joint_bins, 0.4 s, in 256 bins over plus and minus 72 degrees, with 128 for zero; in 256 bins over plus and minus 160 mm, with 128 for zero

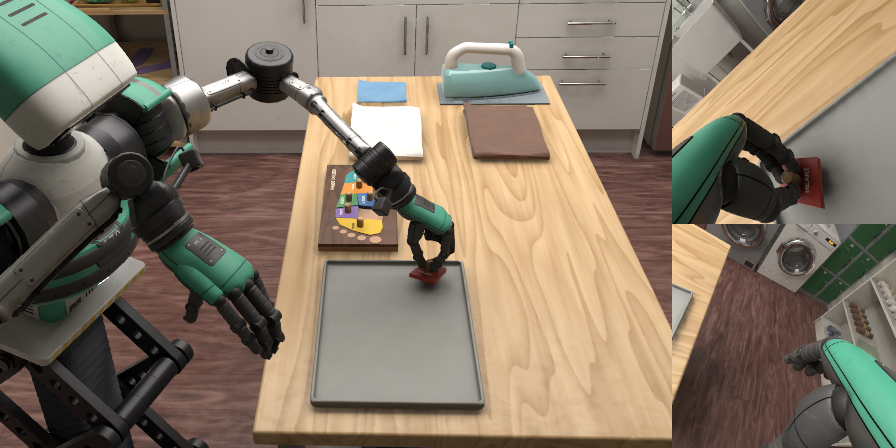R joints 105 60 -64 122 -102 97 -122, 459 -185 285, 0 0 -100, 100 0 0, 96, tips 15 -12 123, 21 106 124, 4 106 125, -13 107 122, -28 104 102. L joints 114 71 -117 106 58 -56 65, 556 346 48, 0 0 -100, -96 -28 0, 6, tips 15 -34 124, 24 -56 126, 6 -54 125, -10 -41 60, -22 -40 54. Torso joints 231. Base. Camera 871 -806 899, -34 77 -54, 92 38 -3

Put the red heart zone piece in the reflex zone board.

128 128 128 128 128 128 128 255 128 128 128 128 128 128 128 128 128 128 128 128 128 128 128 134 157 133 134 157 137 61 0 128 127 127 128 129 128 128 128 128 128 128 127 128 128 127 128 128 128 128
